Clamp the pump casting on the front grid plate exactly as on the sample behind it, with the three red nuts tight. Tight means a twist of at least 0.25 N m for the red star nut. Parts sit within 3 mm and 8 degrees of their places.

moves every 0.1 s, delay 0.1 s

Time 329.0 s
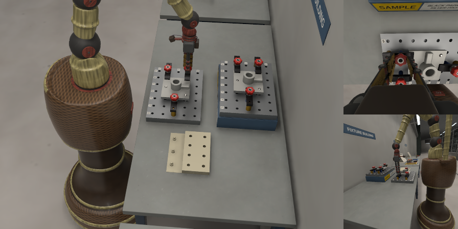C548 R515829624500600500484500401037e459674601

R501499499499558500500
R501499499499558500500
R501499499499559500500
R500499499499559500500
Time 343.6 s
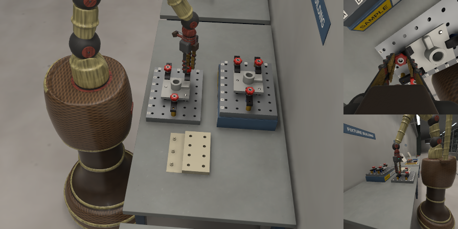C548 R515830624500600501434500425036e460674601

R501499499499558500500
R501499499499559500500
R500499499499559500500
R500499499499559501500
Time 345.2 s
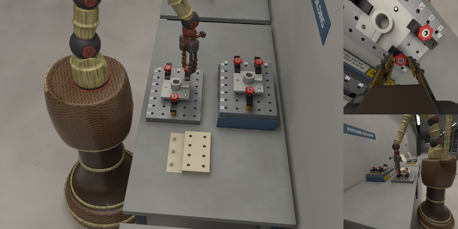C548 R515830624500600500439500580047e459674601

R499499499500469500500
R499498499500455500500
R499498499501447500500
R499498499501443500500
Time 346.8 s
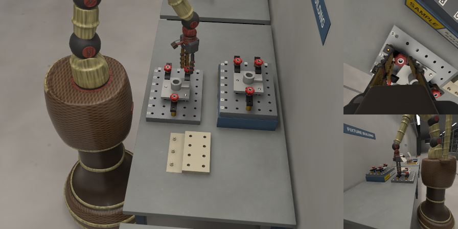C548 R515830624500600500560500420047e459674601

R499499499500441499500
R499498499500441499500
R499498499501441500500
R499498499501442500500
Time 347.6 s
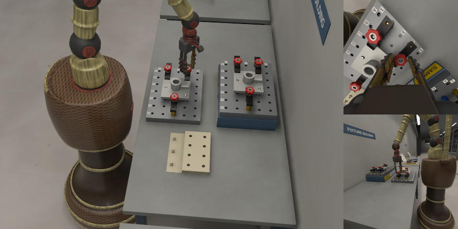C548 R515830624500600500568500573047e460674601

R499499499500443499500
R499499499500451499500
R499498499501462500479
R499498499501479500500
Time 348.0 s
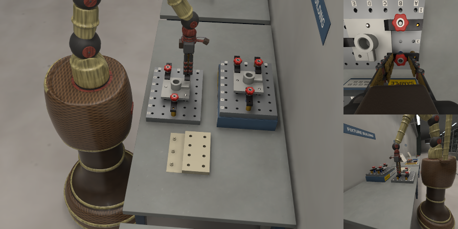C548 R515830624500600500498500600047e459674601

R499498499500493500500
hold
hold
hold
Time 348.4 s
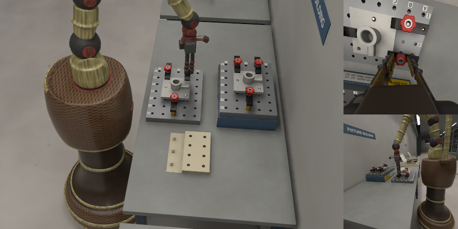C548 R515830624500600500485500599038e459674601

hold
hold
R499499499500502500500
R499499499500514500500
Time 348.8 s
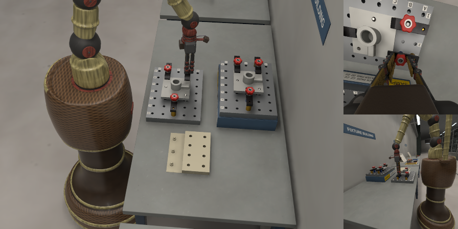C548 R515830624500600500486500599037e459674601

R499499499500528500500
R499499499500541500500
R499499499500550500500
R499499499500555500500
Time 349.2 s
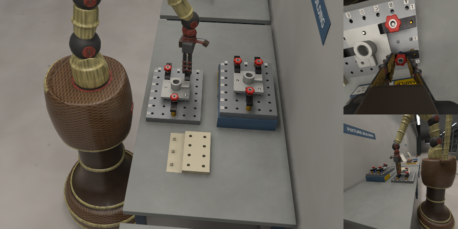C548 R515830624500600500532500595037e459674601

R499499499500556500500
R499499500499555500500
R499499500499555500500
R499499500500556500500
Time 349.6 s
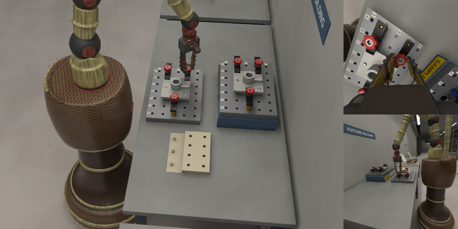C548 R515830624500600500591500541037e459674601

R499499500500556500500
R499499500500555500500
R500499500500555500500
R500499500500556500500
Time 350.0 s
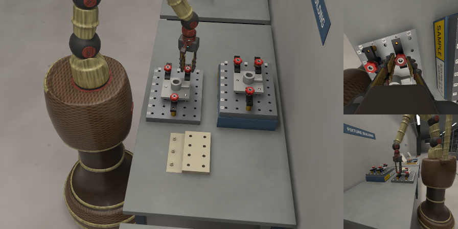C548 R515830624500600500592500460037e459674601

R500499500500556500500
R500499500500556500500
R500499500500556500500
R500499500500557500500
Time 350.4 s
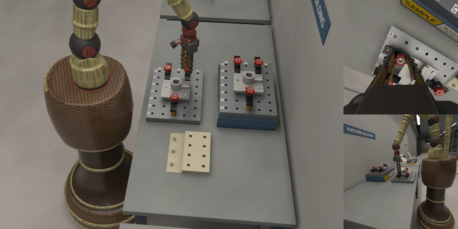C548 R515830624500600500534500406037e460674601

R501499500500556499500
R501499500499548499500
R501499499499538499500
R499499500501523500500
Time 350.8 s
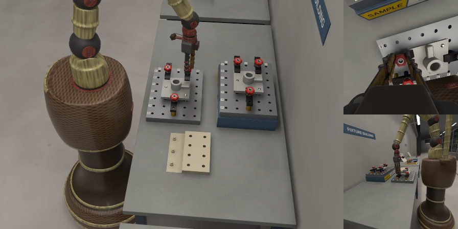C548 R515830624500600499463499407037e460674601

hold
hold
R500498500500509499500
R500498500500519499500
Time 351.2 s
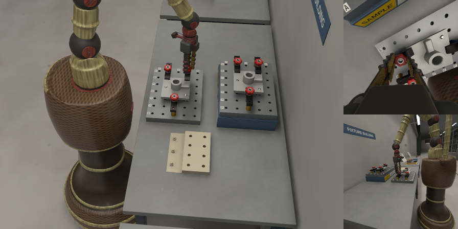C548 R515830624500600500450500413037e460674601

R501498500500527500500
R501498499500531500500
R500498499500529499500
R500498500500524499500
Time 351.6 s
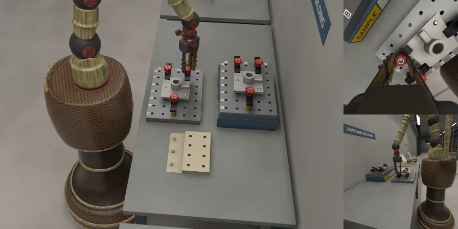C548 R515830624499600500422499438037e460674601

R500498500500514499500
hold
hold
R500498499500501500511
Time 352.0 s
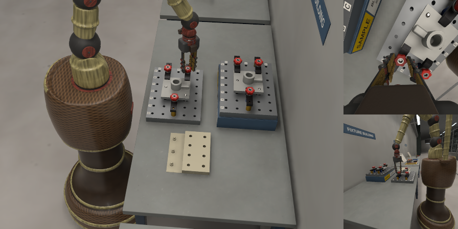C548 R515830624500600500413500451037e460674601

hold
hold
hold
hold
hold
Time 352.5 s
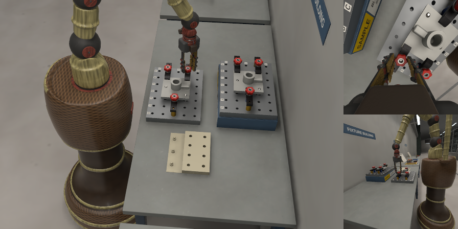C548 R515830624500600500413500451044e460674601

hold
hold
hold
R499492500501500500512
R499484500
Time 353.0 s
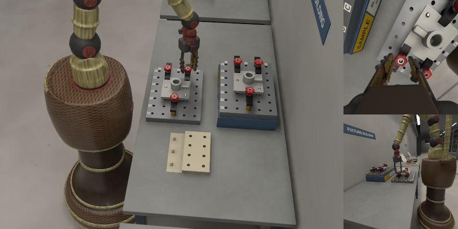C548 R515830624500600500413500452048e460674601

R499475499
R497470499
R492463500
R486460500
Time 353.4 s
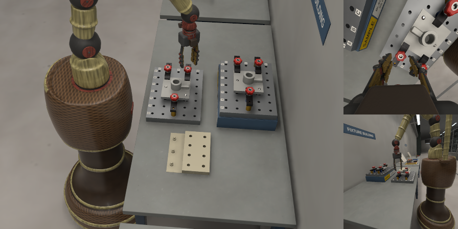C548 R514819624500600500412500452059e454669598

R484462500
R485467500
R490476500
R494485500
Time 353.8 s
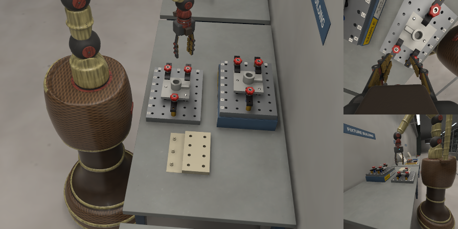C548 R508804625501600501412501452060e441661594

R497494500
hold
R499498499
hold
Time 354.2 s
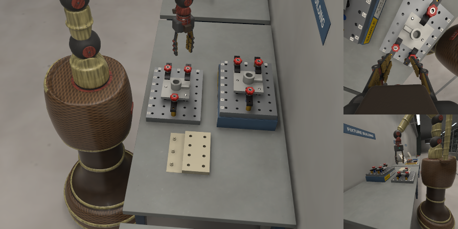C548 R508802625500600500412500452060e439660593

hold
hold
hold
hold
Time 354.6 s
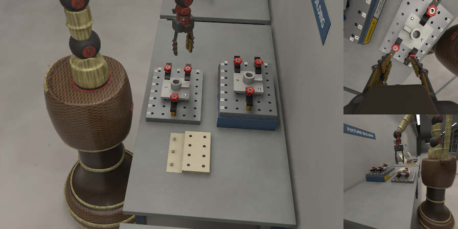C548 R508802625500600500412500452060e439659593

hold
hold
hold
hold
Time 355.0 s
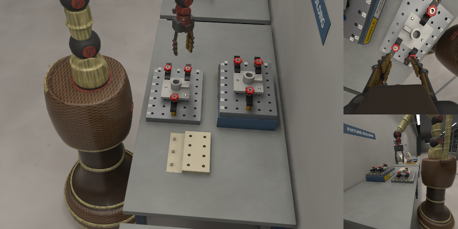C548 R508802625500600500412500452060e439659593

done
